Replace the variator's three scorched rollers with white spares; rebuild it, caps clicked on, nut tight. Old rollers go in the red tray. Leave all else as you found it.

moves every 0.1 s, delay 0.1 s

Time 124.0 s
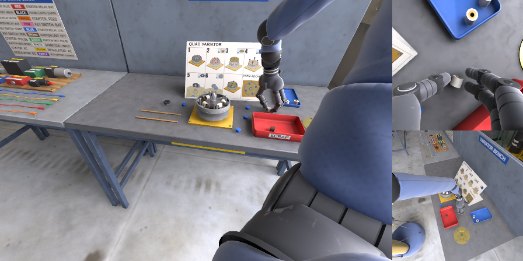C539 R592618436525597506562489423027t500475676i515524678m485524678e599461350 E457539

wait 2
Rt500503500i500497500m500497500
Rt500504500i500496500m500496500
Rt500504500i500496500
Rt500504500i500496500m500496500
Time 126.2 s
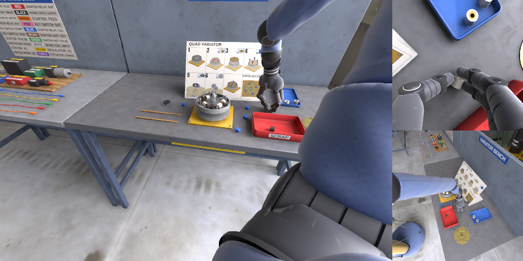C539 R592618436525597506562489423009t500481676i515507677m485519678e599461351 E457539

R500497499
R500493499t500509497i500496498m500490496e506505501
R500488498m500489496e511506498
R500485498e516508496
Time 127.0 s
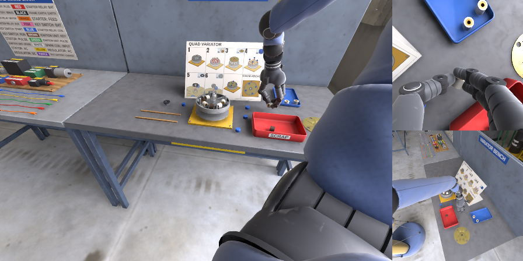C539 R592612437525597506562489423004t500484675i515501674m485520678e607463347 E457539

R499498498
hold
hold
hold
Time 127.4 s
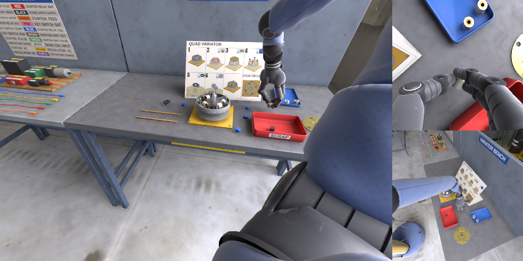C539 R592612436525597506562489423004t500484675i515501674m485520678e607463347 E457539

R499498498
hold
hold
hold
R493494498500494500500e509508502
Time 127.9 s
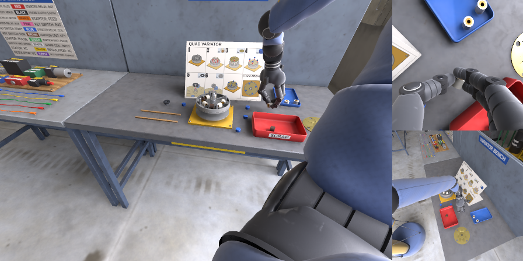C539 R592612436525597506562489423004t500484675i515501674m485520678e607463347 E457539

R483491498499485500500e514510500
R473487498498476501500m500487495e505502499
R465484498497470500500e504501498
R460481497497467499500e507504498
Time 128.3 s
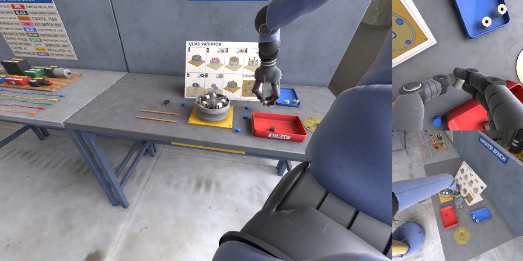C539 R583608436522597510581487442004t500484675i515501674m485520678e609464345 E457539

R460482497498465500500e504502498
R461481497498465499500e508505500
R460481497499465498500e505504501
R459483497499465498500e504506503
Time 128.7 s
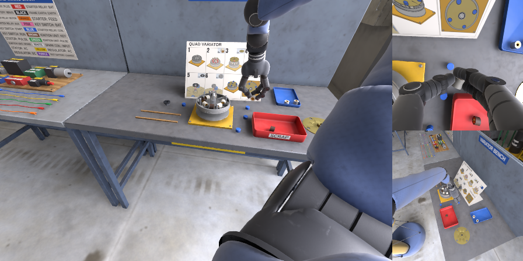C539 R565600435517597518598484492004t500484675i515501674m485519678e612464344 E457539

R459481497500465497500e505508504
R461481498501465496500e499501503
R460482497501464496500e490492500
R460483497501466495500e494499504
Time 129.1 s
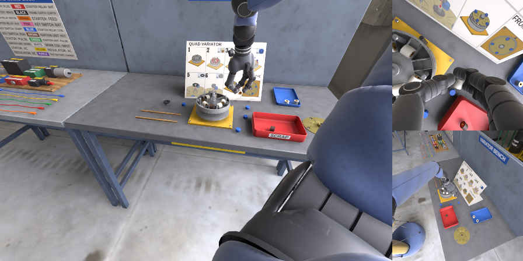C539 R547593435511596525587479544004t500484675i515501674m485519678e611464344 E457539

R461484497502467495500e501509509
R468497498502471495500e500509512
R476509498502478496500
R486516498501488498500
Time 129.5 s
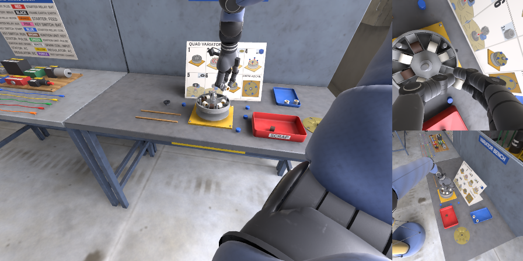C539 R531591434505595532554471579004t500484675i515501674m485519678e607463348 E457539

R495516498
R500510498
hold
hold
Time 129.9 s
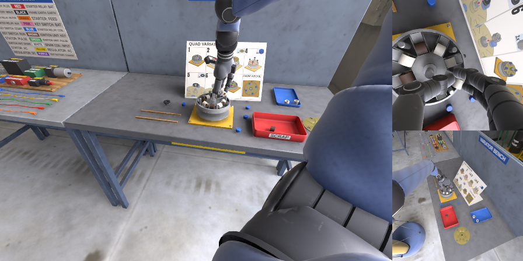C539 R530596434504595532551470581004t500484675i515501674m485519678e606465350 E457539

hold
R500501499
R500505499500499500500
R500506499
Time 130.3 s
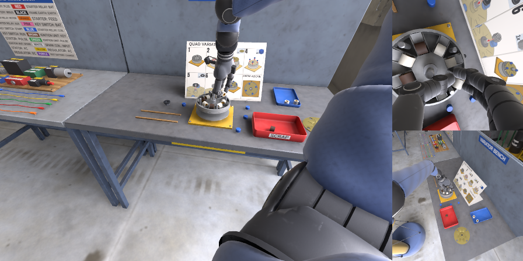C539 R530597434504595532551470581004t500484675i515501674m485519678e607466350 E457539

R499505499
R499503498
R500503498
R501501497
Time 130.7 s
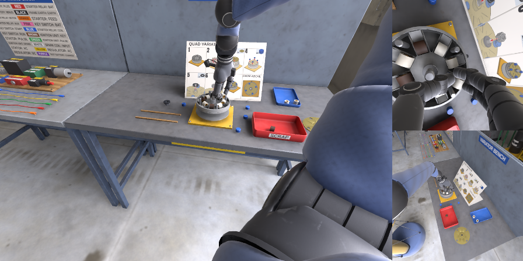C539 R529599434504595532550470581004t500484675i515501674m485519678e607467352 E457539

R501499497t500507498
R501499496
R502499496
R501499498
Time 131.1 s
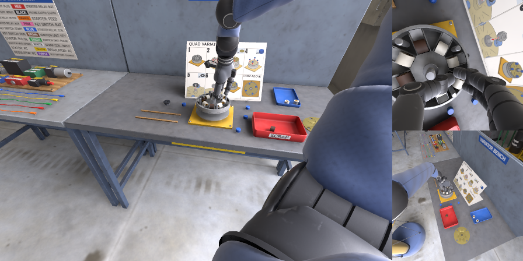C539 R530600433504595532550470581004t500484676i515501674m485520678e608467351 E457539

R499499499
hold
R500499499
hold
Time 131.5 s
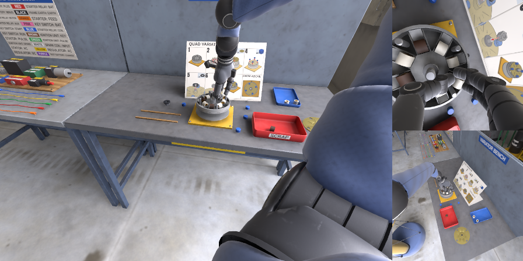C539 R530600434504595532550470581004t500484676i515501674m485519678e607467352 E457539

hold
R499498499
R499498500
R499499500
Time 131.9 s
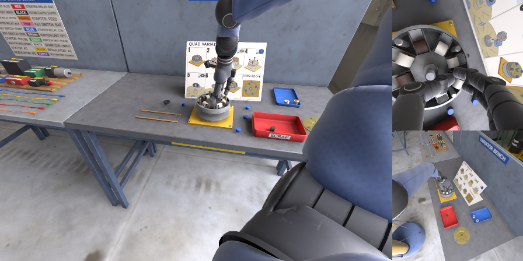C539 R530600434504595532550470581004t500484676i515501674m485519678e607467352 E457539

R499500499
R500500498
R501500497
R502500496
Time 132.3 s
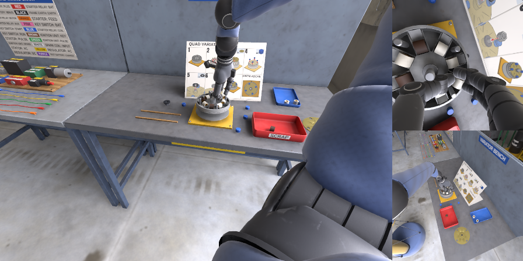C539 R530600434504595532550470581004t500484676i515501674m485519678e606467352 E457539

hold
hold
R500500499
R499500499
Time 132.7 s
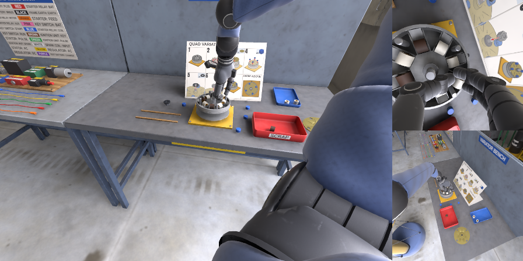C539 R530600434504595532550470581004t500484676i515501674m485519678e607467352 E457539

hold
hold
Rt500504499m500493498
Rt500499500m500499500
Rt500498500i500502500m500502500
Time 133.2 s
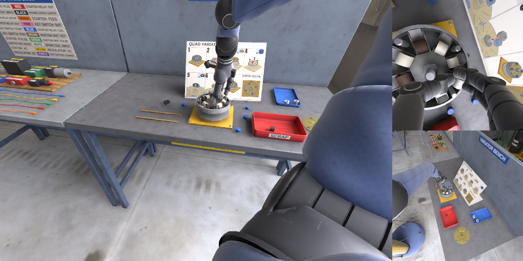C539 R530600434504595532550470581004t500483676i515501674m485520678e607467352 E457539

Rt500497500i500503500m500503500
Rt500497500i500505500m500504500
Rt500492500i500513502m500507500
Rt500490501i500517503
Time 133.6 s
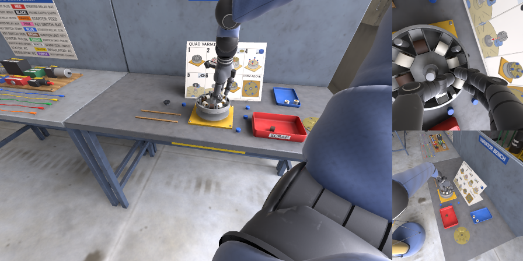C539 R530600434504595532550470581008t500482676i515503674m485523678e607467352 E457539

Rt500489501i500516503m500502500
Rt500489502m500497500
Rt500489502i500506501
R500496498t500489503
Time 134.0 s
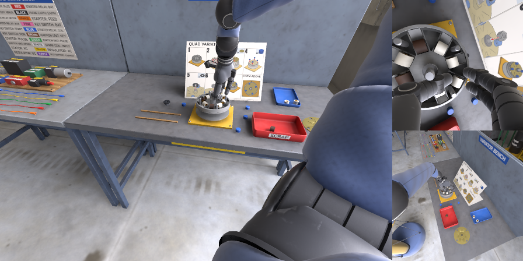C539 R530600434504595532550470581023t500478674i515520677m485527678e607467352 E457539

R500489498t500489503
R501482497t500490503
R503478496t500499501
R507481494t500506499
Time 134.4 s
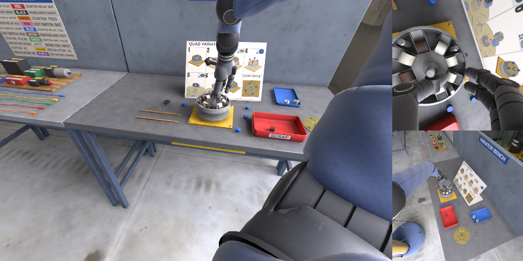C539 R530595433504595532550470581034t500467678i515523678m485524678e608465348 E457539

R511488493t500508499
R510494494
R505497496
hold
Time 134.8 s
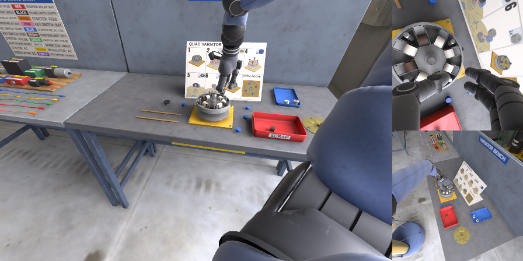C539 R534591432504595532550470581027t500474677i515523678m485524678e611464345 E457539

hold
R499489497500504501500t500504500i500497500m500497500
R499480496499510503500t500503499i500499500m500498500
R498482494499520506500t500503500i500498500m500497500
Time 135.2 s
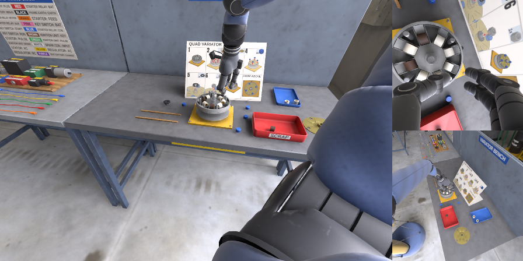C539 R534589431504595532552471580025t500475677i515523678m485523678e612463343 E457539

R496490493499529508500t500503499i500498499
R496496493499534509500t500507498i500495499m500495499
R496498492498535509500t500502500i500499500m500499500
R496499491498535508500t500498501
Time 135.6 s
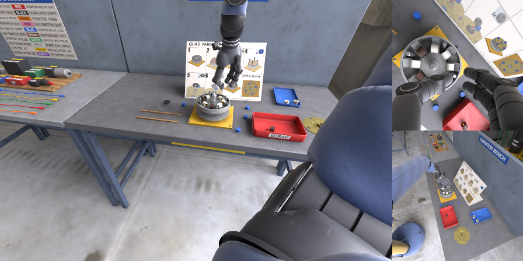C539 R533585429505596529582480553018t500480676i515520677m485520678e611463344 E457539

R496498490499535508500i500502501
R496498491500535508500
R496498491500536507500
R496499491499535506500
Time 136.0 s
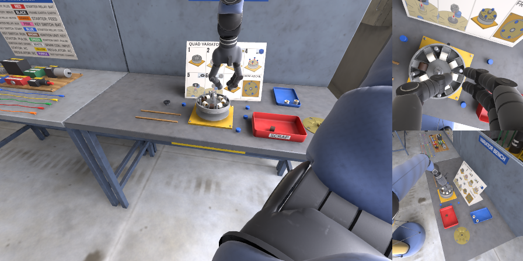C539 R531585425507597524600492503019t500478676i515520678m485520678e611465346 E457539

R495499491499535506500
R496499492500536506500
R496499492500536506500
R496499491500536505500
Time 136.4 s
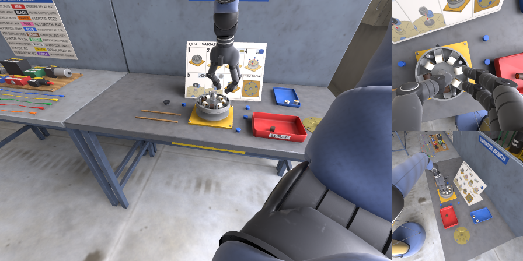C539 R530585422510598518587501450019t500478677i515520678m485520678e609466349 E457539

R496499491500536504500
R495498491501536504500
R496498492501536504500e491494501
R496498491501536503500e485487497
